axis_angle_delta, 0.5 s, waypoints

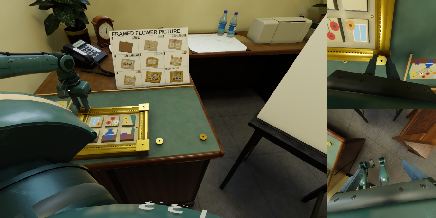R 373 -184 1047, 0 0 -100, 0 -100 0, 110. L 284 632 817, 0 0 -100, -52 86 0, 25. Base. Head 37 43. Camera 95 51 1274, 58 44 -68, 61 -80 0

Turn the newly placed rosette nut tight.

right position: 0.0 0.0 0.0
left position: -0.1 -0.2 0.0; rotation: 0.01 0.00 1.00 14.1; gripper: 4.0
base: 0.0 0.0 0.0
head: -0.1 0.0
